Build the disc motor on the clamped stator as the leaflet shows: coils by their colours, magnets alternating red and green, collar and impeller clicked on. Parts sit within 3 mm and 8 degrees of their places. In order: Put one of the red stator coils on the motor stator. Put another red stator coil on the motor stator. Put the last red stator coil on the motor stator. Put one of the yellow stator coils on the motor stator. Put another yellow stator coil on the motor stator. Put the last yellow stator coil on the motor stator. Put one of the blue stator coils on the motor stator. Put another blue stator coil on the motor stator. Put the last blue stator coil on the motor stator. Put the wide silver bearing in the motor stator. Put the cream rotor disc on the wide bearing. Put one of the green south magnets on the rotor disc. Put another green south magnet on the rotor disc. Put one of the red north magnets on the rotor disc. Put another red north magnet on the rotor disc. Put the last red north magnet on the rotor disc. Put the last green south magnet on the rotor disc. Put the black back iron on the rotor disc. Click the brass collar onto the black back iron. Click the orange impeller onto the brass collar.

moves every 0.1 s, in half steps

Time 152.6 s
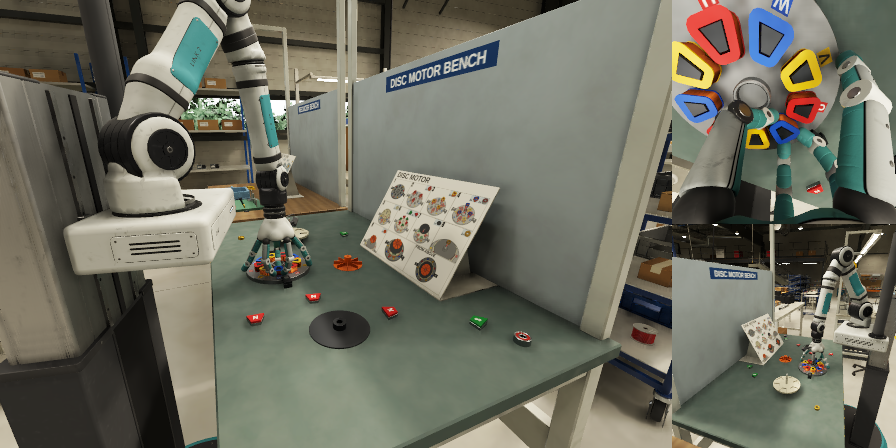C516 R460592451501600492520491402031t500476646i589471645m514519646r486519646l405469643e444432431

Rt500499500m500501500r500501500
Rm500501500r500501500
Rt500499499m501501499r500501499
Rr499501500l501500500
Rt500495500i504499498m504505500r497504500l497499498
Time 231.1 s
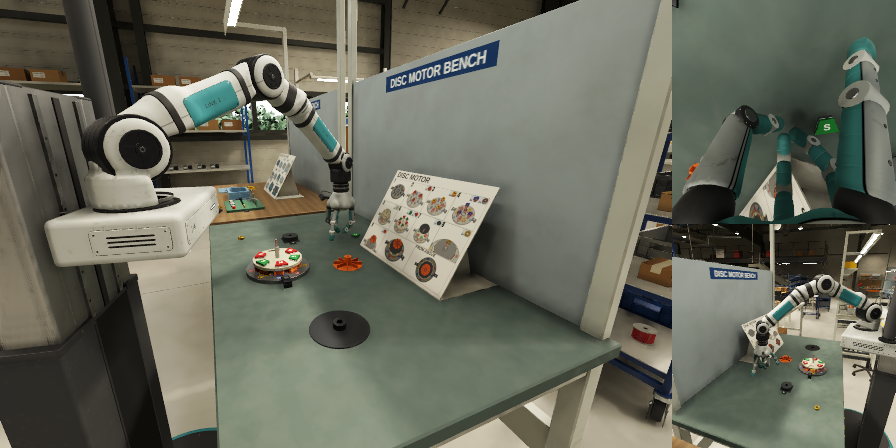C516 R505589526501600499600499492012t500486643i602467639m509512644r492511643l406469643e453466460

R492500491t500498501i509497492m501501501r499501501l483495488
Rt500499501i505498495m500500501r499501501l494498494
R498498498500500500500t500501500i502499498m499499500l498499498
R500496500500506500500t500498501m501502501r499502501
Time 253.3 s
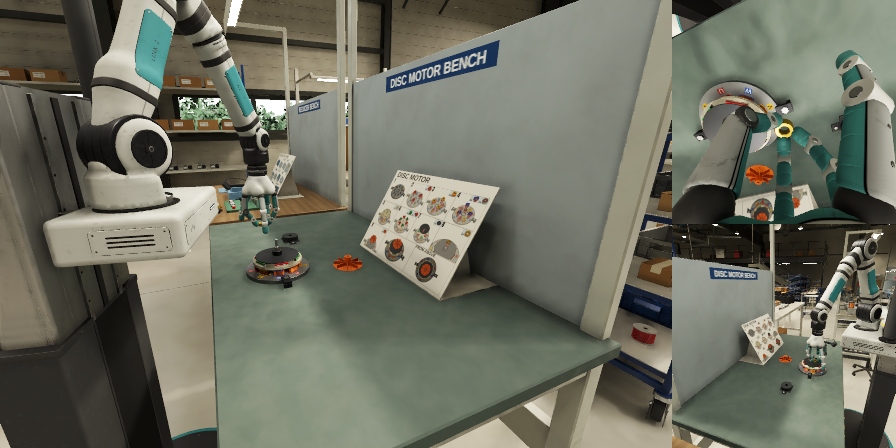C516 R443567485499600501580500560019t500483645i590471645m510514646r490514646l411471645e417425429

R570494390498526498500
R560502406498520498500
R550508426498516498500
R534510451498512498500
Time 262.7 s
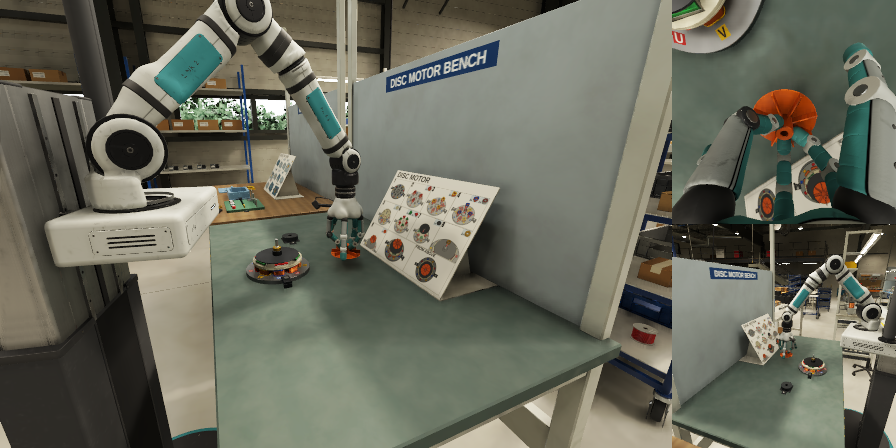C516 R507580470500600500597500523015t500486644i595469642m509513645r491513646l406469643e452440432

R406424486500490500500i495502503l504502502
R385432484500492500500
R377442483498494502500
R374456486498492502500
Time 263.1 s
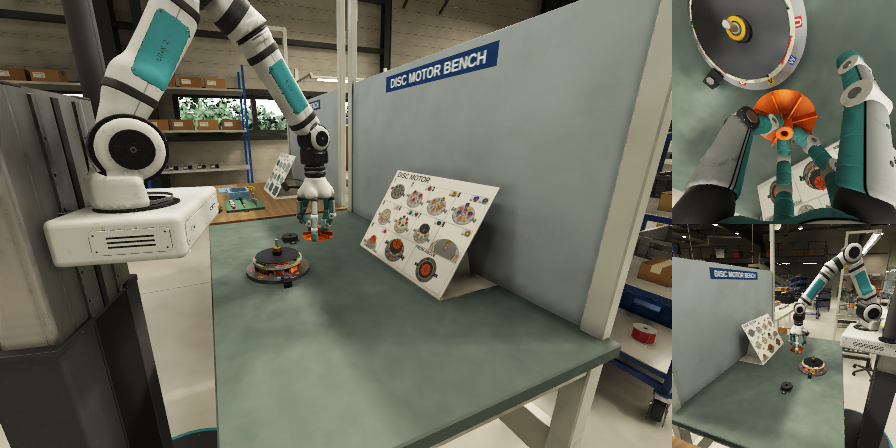C516 R484566467501600500596499529015t500486644i590471645m509513645r491513645l410471645e433426423

R376470488500490502500
R392490485500486502500
R416506483500482502500
R447516485500484502500
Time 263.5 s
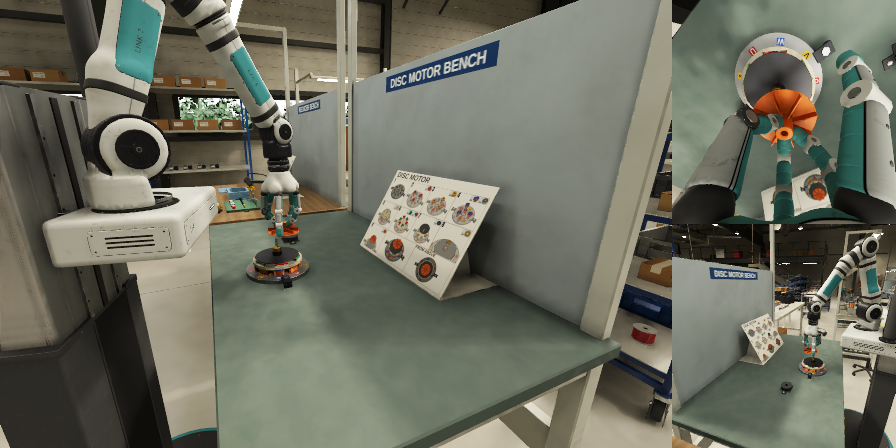C516 R460563465501600500592499539015t500486644i590471645m509513645r491513645l410471645e419421415

R472516491500488502500
R489510494
hold
hold
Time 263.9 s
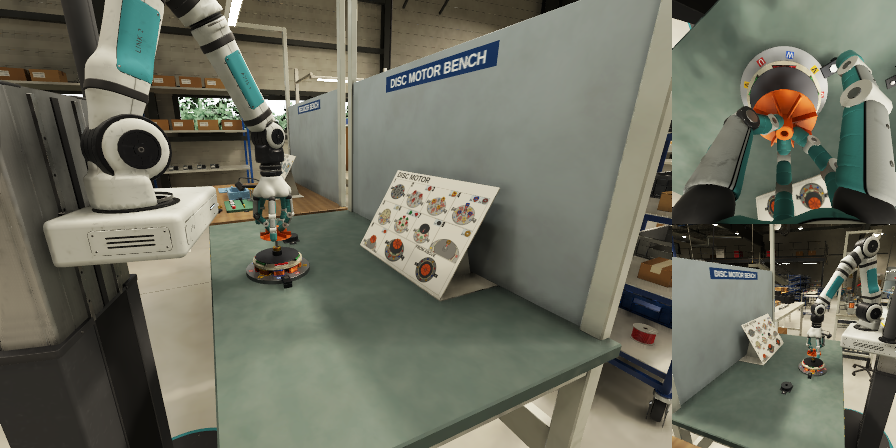C516 R457565464500600500590500544015t500486644i590471645m509513645r491513645l410471645e418421416

hold
R498502498500500498500
R498506498499500496500
R498508498499500496500
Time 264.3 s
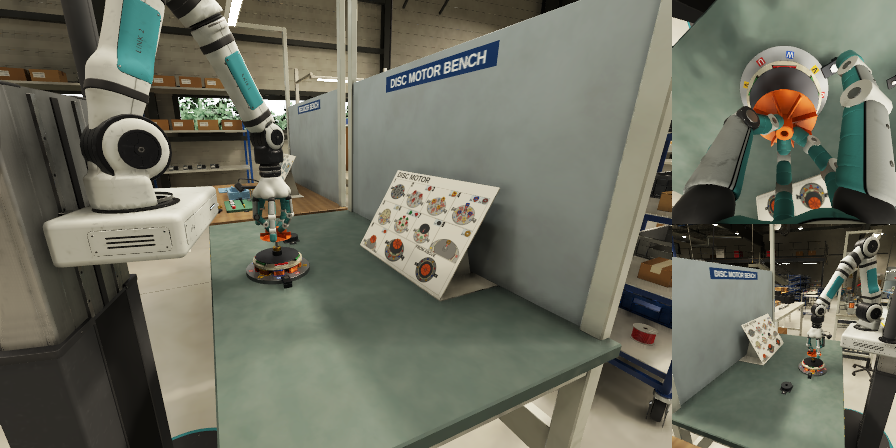C516 R456566464501600500590499544015t500486644i590471645m509513645r491513645l410471645e419421416

R498508498
R500510498
R499510496
R499508496
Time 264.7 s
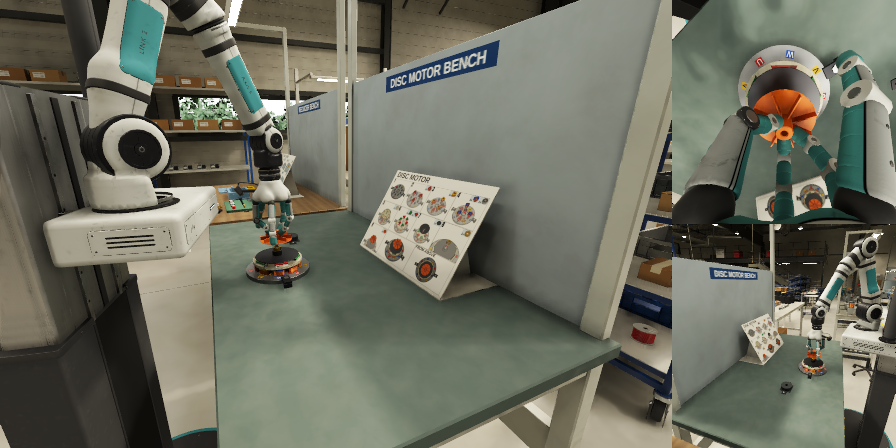C516 R456568464502600499590498544015t500486644i590471645m509513645r491513645l410471645e420422418

R500508498
R500510498
R500510498t500527480i499500500r517478480l501500500
R498508498
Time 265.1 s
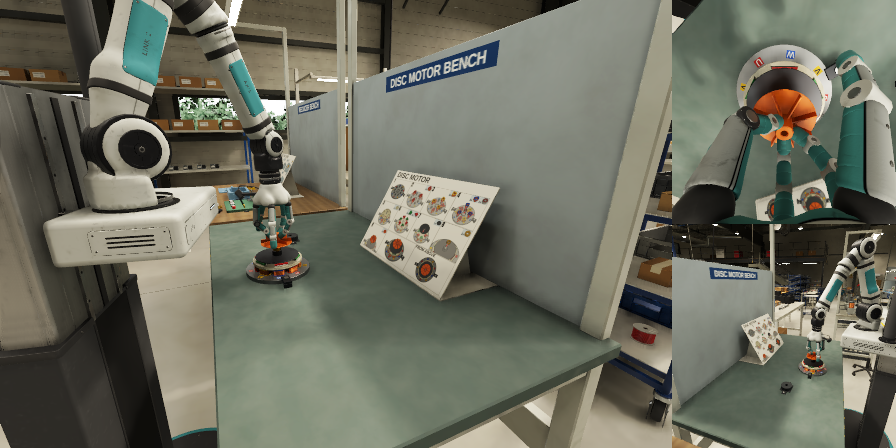C516 R456571464502600499590498544015t500486644i590471645m509513645r491513645l410471645e421422420

R498508498
R500508498
R500508498
R500510498
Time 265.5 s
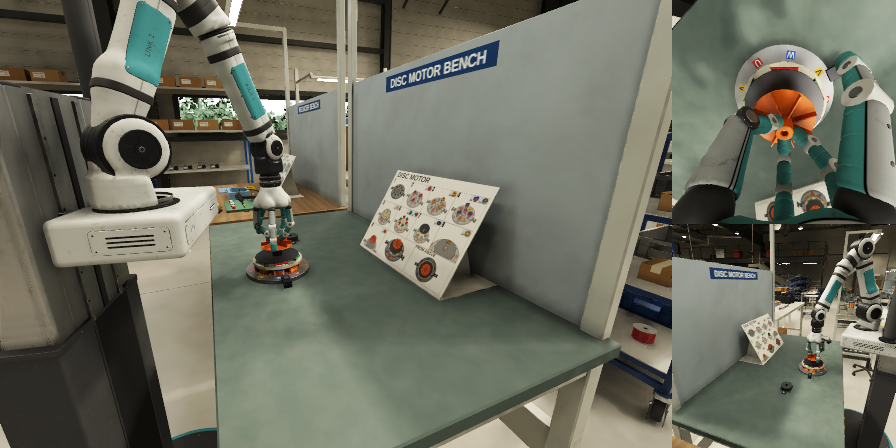C516 R456573464502600499590498543015t500486645i589471645m509513645r491513645l411471645e423423422

R497510496
R497512496
R497516496
R499520496498500500500t500528479
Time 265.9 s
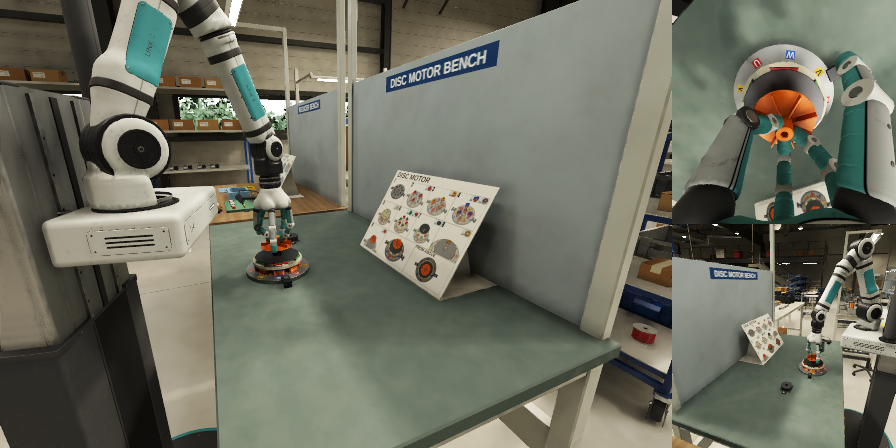C516 R456573464503600500590498543014t500486644i589471645m509513645r491513645l411471645e423423423

R499524496
R502500498500500500500
R500498498
hold
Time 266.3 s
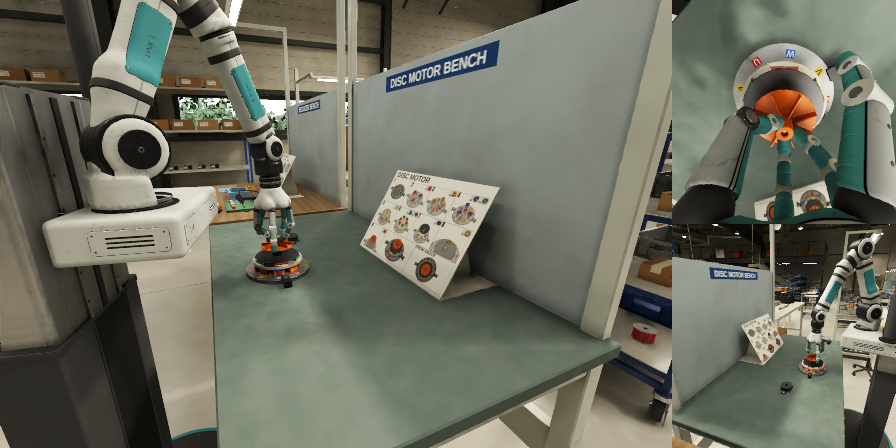C516 R457573464503600499590498544015t500486644i589471645m509513645r491513645l411471645e423424422

hold
hold
hold
R497502496
R497500496
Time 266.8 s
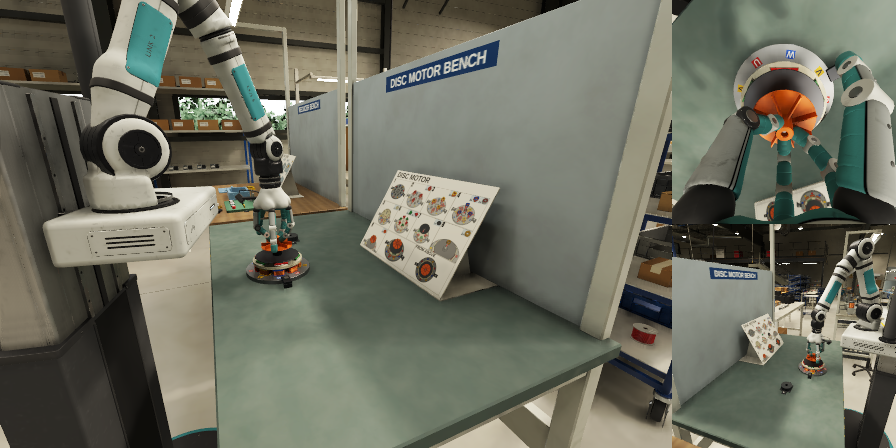C516 R456573464503600499590498544015t500486644i589471645m509513645r491513645l411471645e423423422

R497496496
R500494498
R500492498
hold
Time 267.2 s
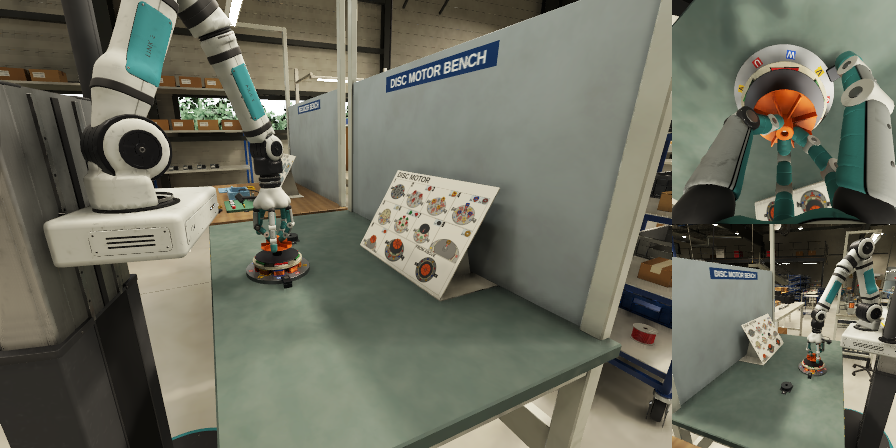C516 R456573464503600499590498544015t500486644i589471645m509513645r491513645l411471645e423423422

hold
R500494498500498500500
R500494498500494500500
R498494498500494500500
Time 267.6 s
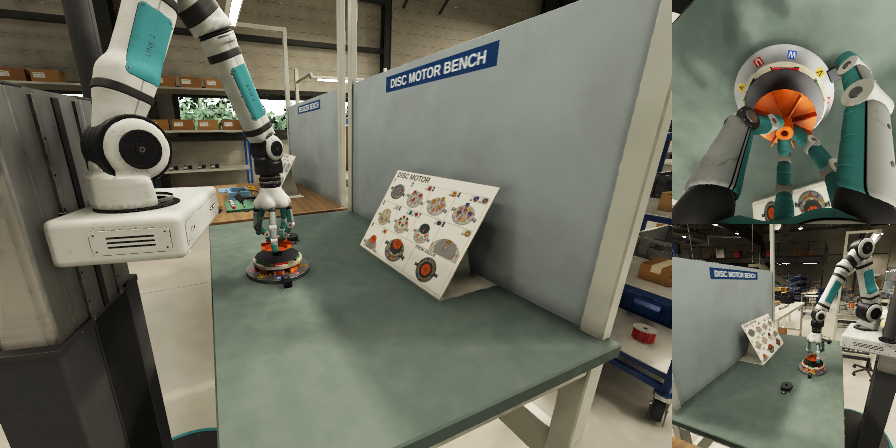C516 R456573464503600499589498546015t500486644i589471645m509513645r491513645l411471645e423423422

R498494498500494500500
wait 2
Rm484478481r516477482
Rt500515491m491488492r509488492
R499498496t500499500m500499500r501500500
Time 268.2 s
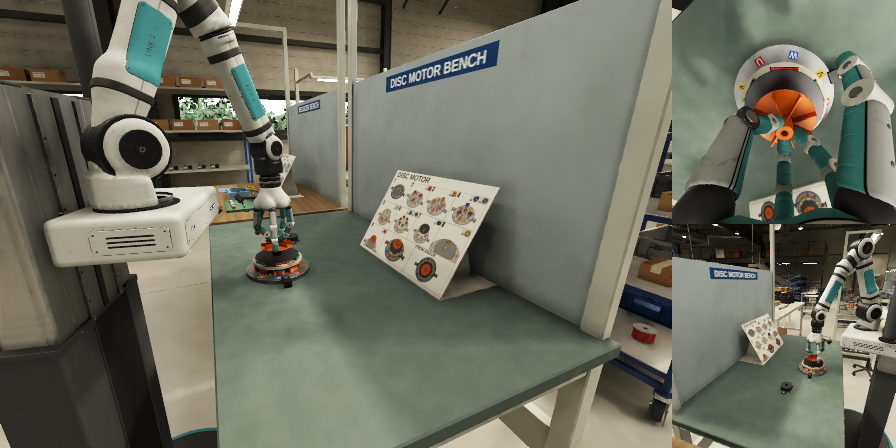C516 R456573464503600499588498548015t500486645i589471645m509513645r491513646l411471645e423423422

Rm501500500r500500499
Rm500501499r500501499
R498500498t500500499m500501499r500500499
Rt500499499i502499499m501501499r500501499l498499499
Rt500495500i503499499m503504500r497504500l497499499
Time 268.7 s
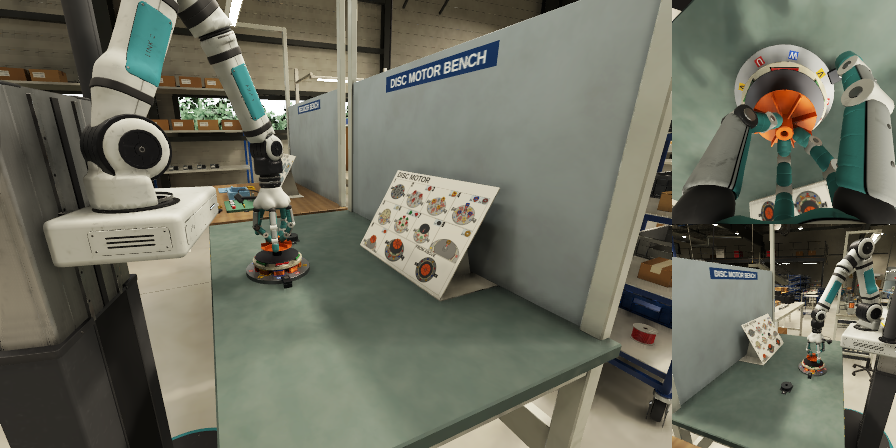C516 R456573464503600499588498548020t500483645i589471645m510515645r489515646l411471645e423423422

Rt500489501i512496494m506507501r494508500l487496493
Rt500487502i513496492m507510501r492511501l484495490
Rt500487501i513496492m508510501r492511501l485495490
Rt500488501i512496491m508510501r493510501l489496492
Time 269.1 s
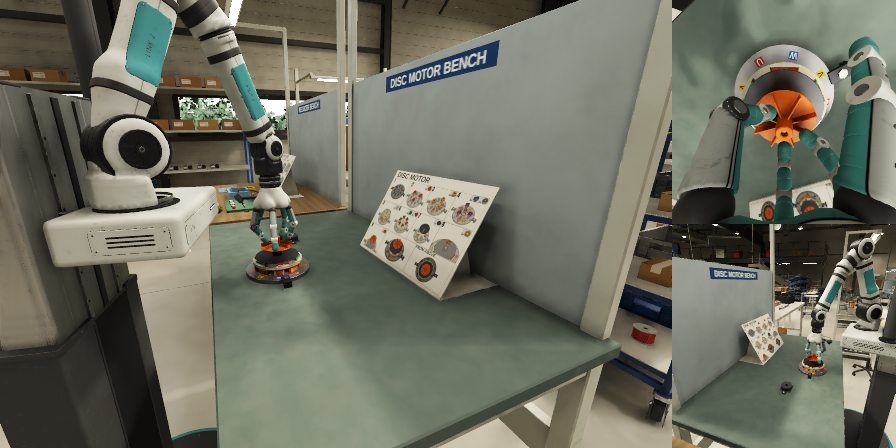C516 R456573464503600499588498548045t500469646i602467638m517524646r482525646l395466636e423423422

Rt500488500i510497492m508510500r493509500l493497494
R500492498r495507500l496498496
R500480498t500495500i503499497
R499460496
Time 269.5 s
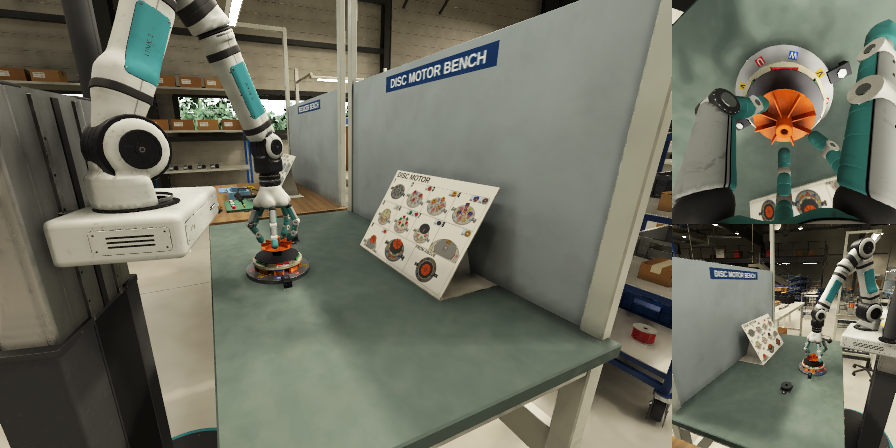C516 R456571464502600499588498548068t500458646i611464631m525534646r475534646l391464632e422423421

R499436496i502499498l497500498
R500416498i503499497
R500402498l496499496
R498404498i502500498l498499498
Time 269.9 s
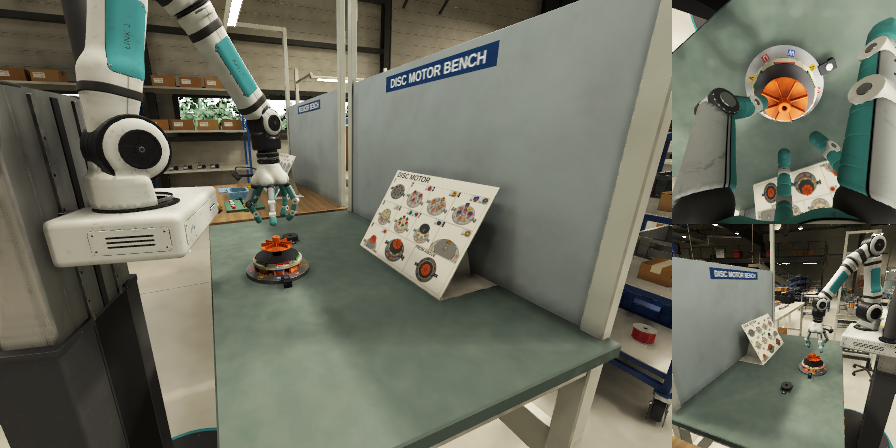C516 R456554464503600500588498548070t500457646i612464630m525534646r475535646l389464631e411419407

R500420498
R500442500i502499498
R500464500
R500480498
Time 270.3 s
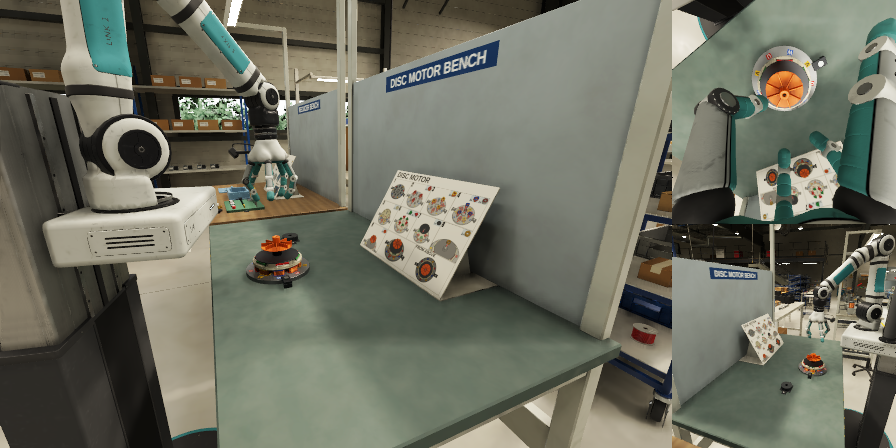C516 R456541464503600499588498548070t500457646i612463630m525534646r475535646l387463629e405418398

R502492498i501500499
hold
hold
hold
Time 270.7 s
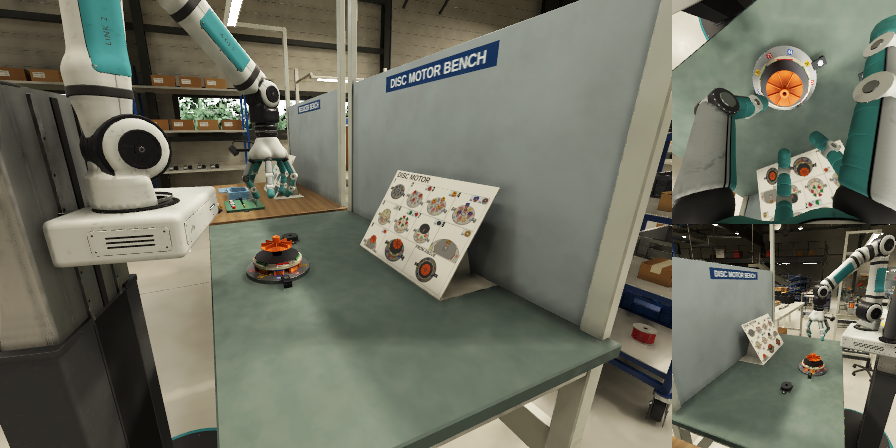C516 R456540464503600499588498548070t500457646i613463629m525534646r475535646l387463629e404418398

hold
hold
hold
hold
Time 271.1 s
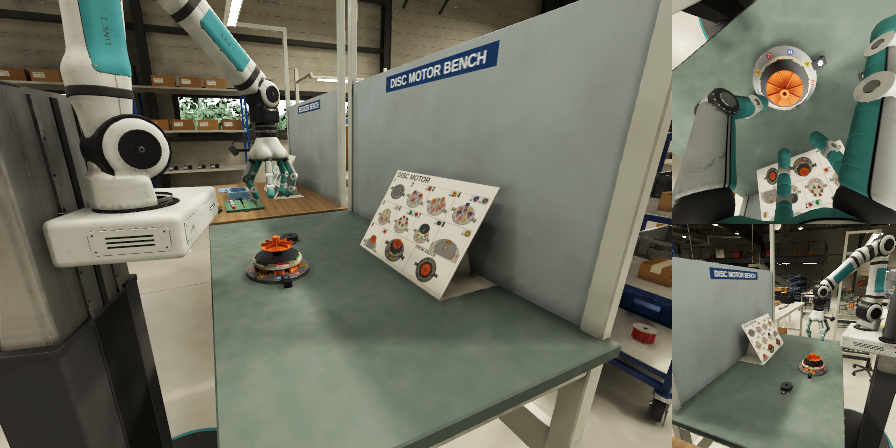C516 R456540464503600499588498548070t500457646i613463629m525534646r475535646l387463629e404418398

R500498498
hold
hold
hold
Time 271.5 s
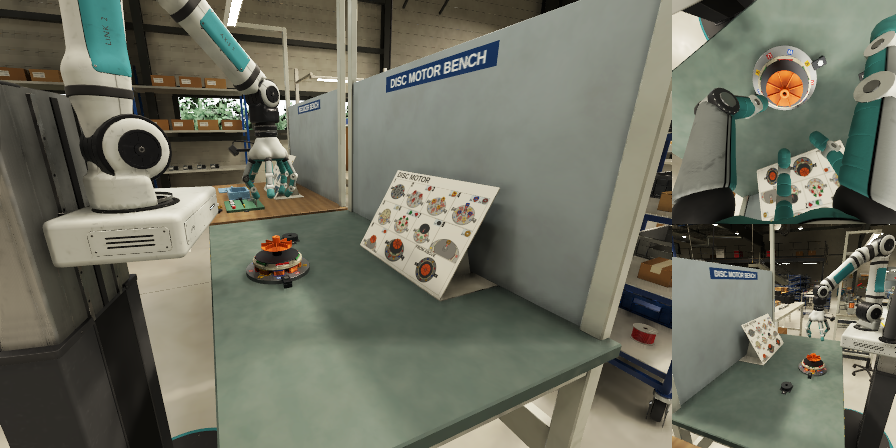C516 R456540464503600499588498548070t500457646i613463629m525534646r475535646l387463629e404418398

done
